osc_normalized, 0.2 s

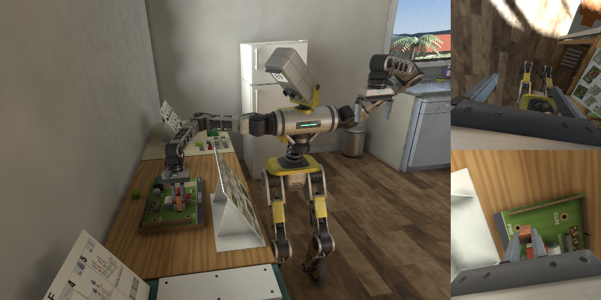R 236 -616 907, 18 -1 -98, -2 -100 0, 21. L 289 181 1209, 0 0 -100, 0 -100 0, 110. Base. Camera 1254 -495 1540, -92 8 -39, 11 99 -5

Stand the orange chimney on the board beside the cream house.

[-0.174, -0.044, -0.087, -0.001, 0.001, 0.012, 1.00, 0.000, 0.000, 0.000, 0.000, 0.000, 0.000, -1.00, 0.000, 0.000, 0.000]
